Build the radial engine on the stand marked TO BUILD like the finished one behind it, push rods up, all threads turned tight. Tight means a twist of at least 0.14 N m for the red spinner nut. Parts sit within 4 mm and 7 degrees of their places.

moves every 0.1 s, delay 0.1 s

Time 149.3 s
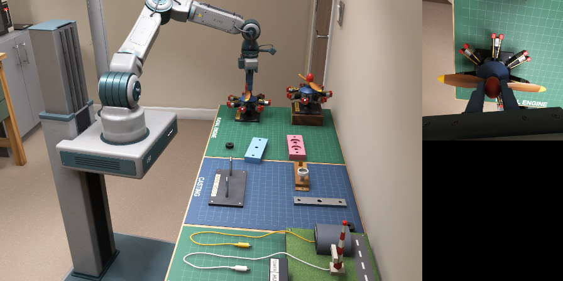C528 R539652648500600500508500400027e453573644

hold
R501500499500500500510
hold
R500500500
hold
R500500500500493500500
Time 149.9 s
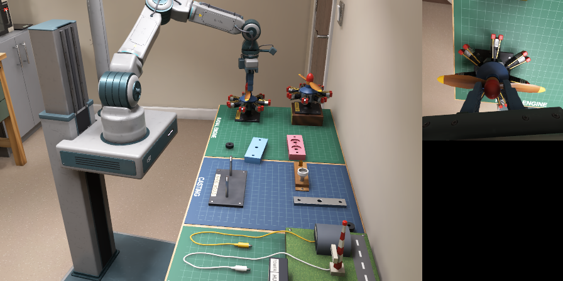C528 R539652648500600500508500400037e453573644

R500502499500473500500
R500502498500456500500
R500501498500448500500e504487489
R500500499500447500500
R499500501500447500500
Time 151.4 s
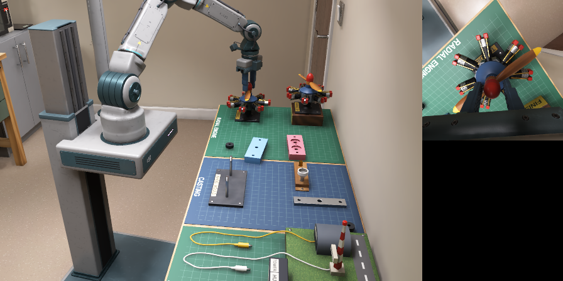C528 R539653647500600500566500575037e462556626

R499500501500447500500
R500500501500447500500
R500499500500447500500
R500499500500448500500
R499500500500448500500e507496488
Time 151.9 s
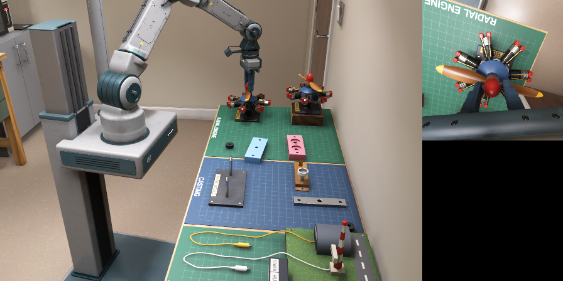C528 R539653647500600500467501594037e467552618

R500500500500447500500
R500500500500447500500
R500499500500447500500
R500499500500455500500e506497490
R499500500500475500500
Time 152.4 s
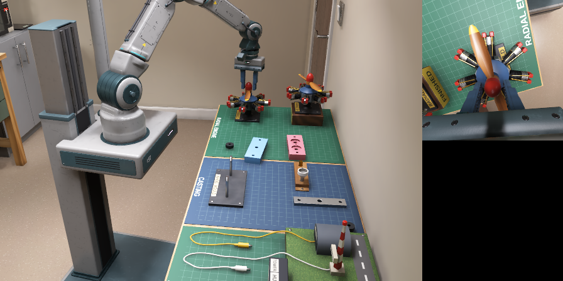C528 R539653647500600499404501528037e471550611

R499500500500492500500
hold
R500500499500500500464
hold
R500500500
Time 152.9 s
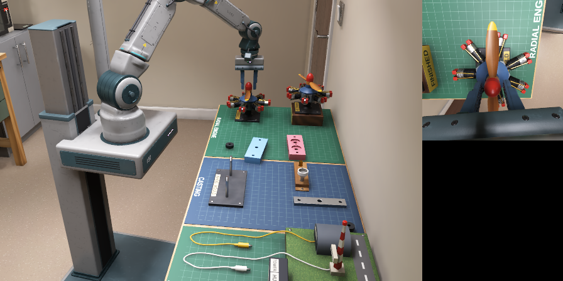C528 R539653647500600499400501505036e472549610

hold
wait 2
R500500500501521500500
R500500500501541500500
R500500500500550500500
R500501500500551501500e491505515
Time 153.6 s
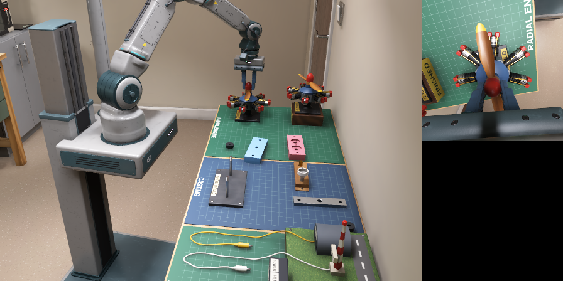C528 R539653647501600500406501533027e471550612

R500501500500551501500
R500501500500551500500
R500501500500551500500
R500501500500551500500
R500501500500550500500e492507515
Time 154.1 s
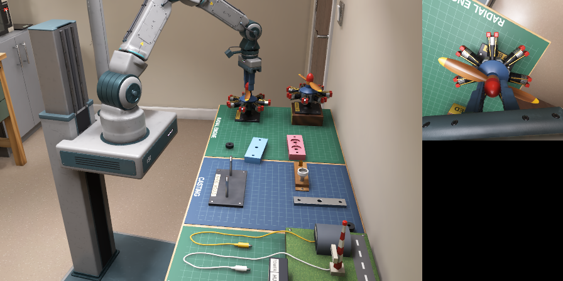C528 R539653647501600500469500595027e467552618

R500501500500550500500
R500501500500551500500
R500501500500551500500e492509515
R500501500500551500500
R500501500500551500500
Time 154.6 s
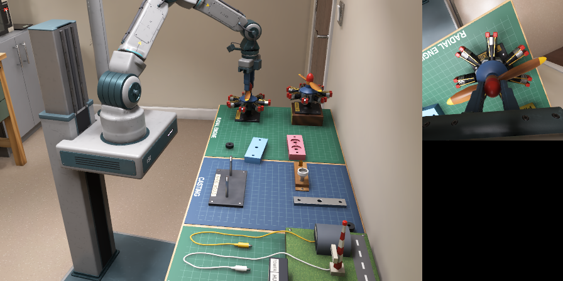C528 R539652647501600499556500583027e462556626

R500502500500551500500e493511515
R501502500500549500500
R501502500500544500500
R501502500500538500500e495510512
R501502500500535500500
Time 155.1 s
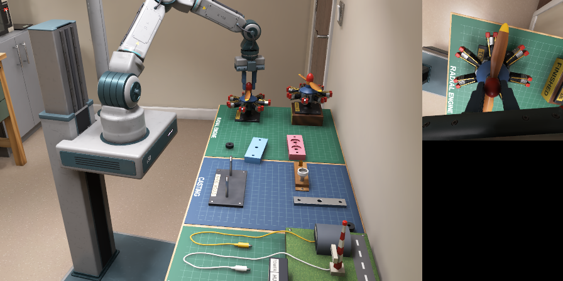C528 R539652647500600500600500510027e458560632

R501502500500535500500
R501502500500535500500
R502502500500532500500
R502502500500521500500
hold
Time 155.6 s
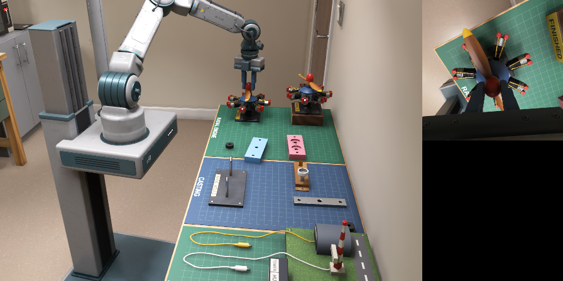C528 R538652647500600500587500450027e456565637

hold
hold
R501500500
hold
hold
hold
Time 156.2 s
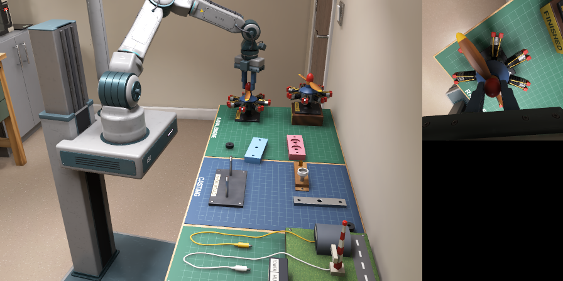C528 R538652647500600500583500444027e456565638

R500500500
hold
hold
hold
R500500500500500500517
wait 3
R500498499
R501490499
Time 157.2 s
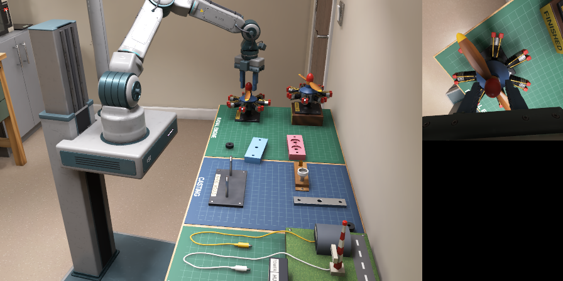C528 R538652647500600500583500444044e456565638

R502479499
R500466499501500499500
R496459497503500498512
R489460493508500495500
R484466489512500492512e468462470
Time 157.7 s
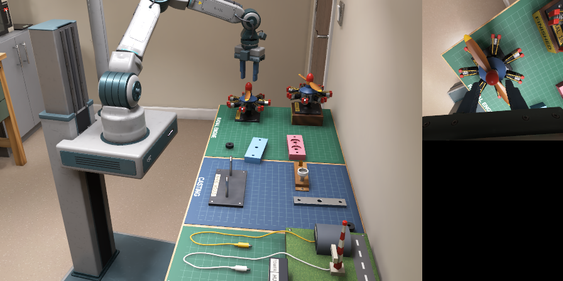C528 R538640647502600501583499444055e453559633

R480473486515500490500e465461464
R480479486515500490509
R481483487513500491500
R484485489511500492504
R488489492509500494500
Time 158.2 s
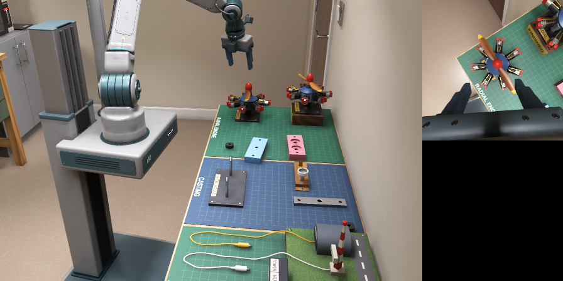C528 R529626640517595526583500444076e437539613

R492493494506500496500
R496497497503500498500
hold
hold
hold
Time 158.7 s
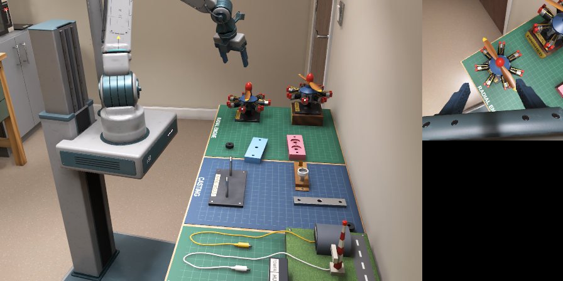C528 R525623638524591535583500444080e433533601

hold
hold
hold
hold
hold
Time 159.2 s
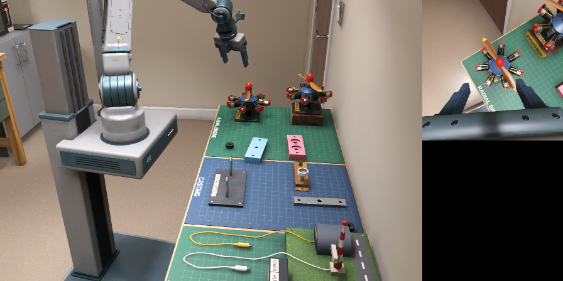C528 R525623638523591535583500444080e433533601

hold
hold
hold
hold
hold
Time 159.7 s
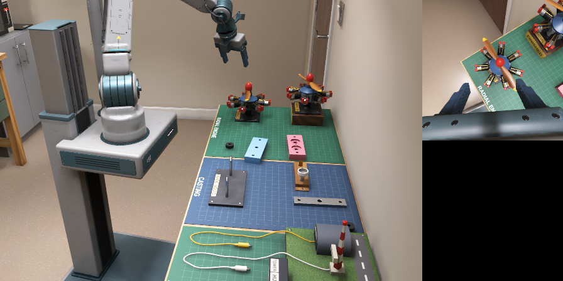C528 R525623638523591535583500444080e433533601

done
